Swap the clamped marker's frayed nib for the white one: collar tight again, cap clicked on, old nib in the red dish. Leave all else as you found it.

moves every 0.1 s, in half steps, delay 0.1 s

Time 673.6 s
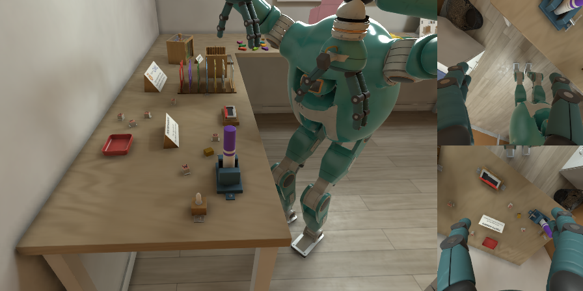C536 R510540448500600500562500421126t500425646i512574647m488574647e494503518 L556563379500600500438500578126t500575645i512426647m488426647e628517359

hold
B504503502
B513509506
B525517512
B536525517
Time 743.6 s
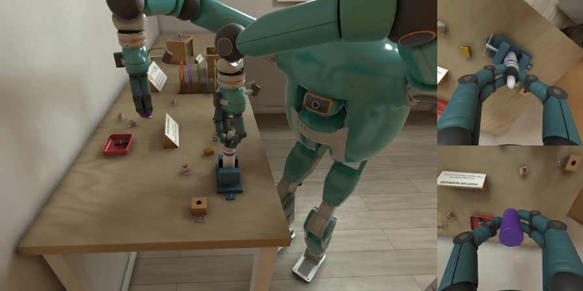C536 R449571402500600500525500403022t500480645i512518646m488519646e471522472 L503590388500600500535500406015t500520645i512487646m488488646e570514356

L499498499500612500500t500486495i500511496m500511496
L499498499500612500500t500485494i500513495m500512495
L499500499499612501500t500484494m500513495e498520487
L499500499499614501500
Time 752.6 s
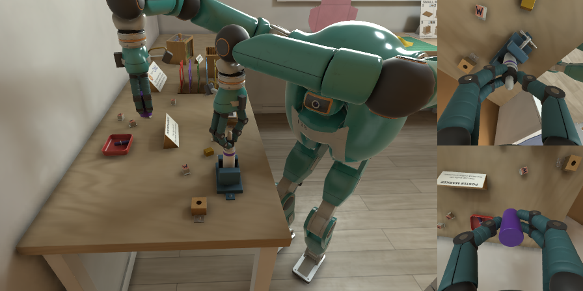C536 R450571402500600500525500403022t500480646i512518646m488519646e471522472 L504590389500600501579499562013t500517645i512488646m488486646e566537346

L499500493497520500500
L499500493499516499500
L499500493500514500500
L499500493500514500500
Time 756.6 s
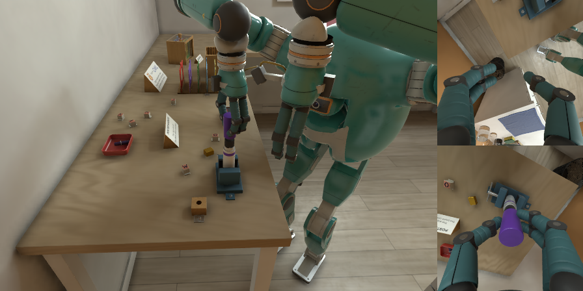C536 R504578388500600500546500411022t500480646i512518646m488519646e477517457 L528564346500600500548500588044t500531645i512470646m488470646e599525327

hold
R499506501
R497510503
R499512501
R499510501
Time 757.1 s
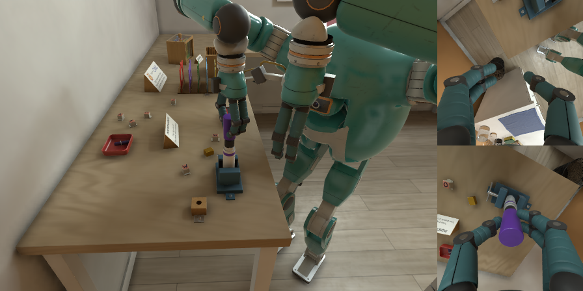C536 R503580388500600500546500411022t500480646i512518646m488519646e477518458 L528564346500600500548500588044t500531645i512470646m488470646e599525327

R499506501
R497502503
hold
R503500503
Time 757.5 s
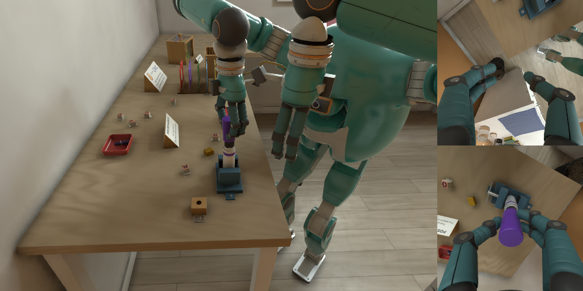C536 R503581388500600500546500411022t500480646i512518646m488519646e476519458 L528564346500600500548500588044t500531645i512470646m488470646e599525327

Rt500513496i500490496m500489496
R503500500t500511497i500491497m500490497
R503500497
R504500496i500492497
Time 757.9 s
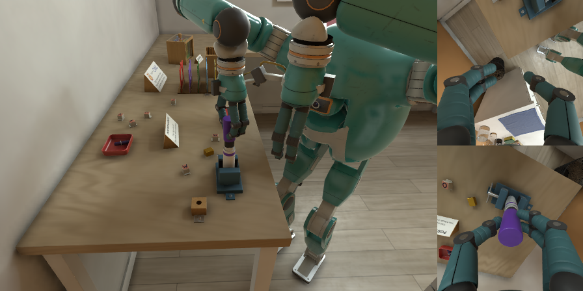C536 R504581388500600500546500411022t500480646i512518646m488519646e477518458 L528564346500600500548500588044t500531645i512470646m488470646e599525327

R500500494
R496500496
R496500499
R497500500
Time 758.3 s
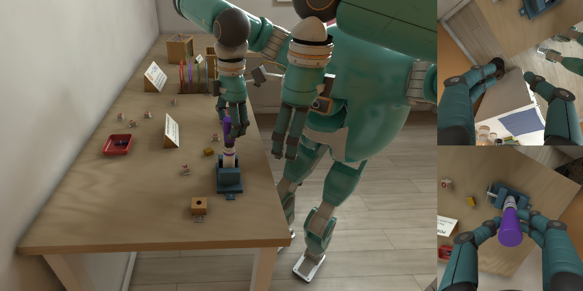C536 R503581388500600500546500411022t500480646i512518646m488519646e477519457 L528564346500600500548500588044t500531645i512470646m488470646e599525327

R499500501
R500502503
R501504501
R501506501e503494500
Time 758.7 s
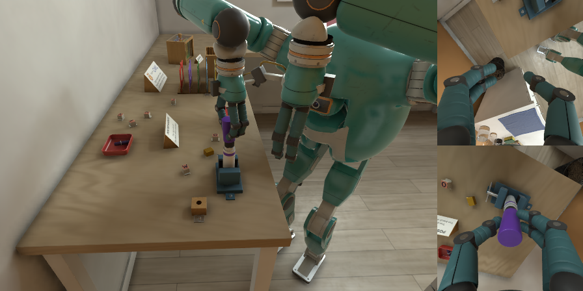C536 R503581388500600500546500411022t500480646i512518646m488519646e476519458 L528564346500600500548500588044t500531645i512470646m488470646e599525327

hold
hold
hold
R500510500t500515494i500490496m500489496
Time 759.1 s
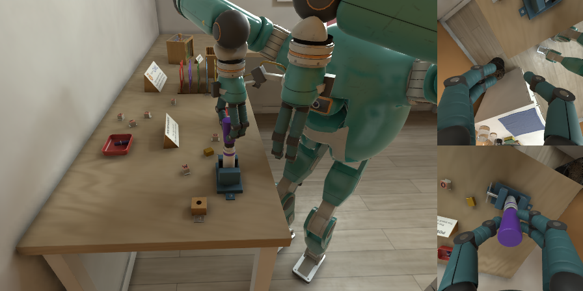C536 R504582388500600500546500411022t500480646i512518646m488519646e477518458 L528564346500600500548500588044t500531645i512470646m488470646e599525327

R500522500t500524489i500483493m500482493
R500526500t500529486i500479491m500478491
R500524500t500529485m500477490
R500522500t500529486
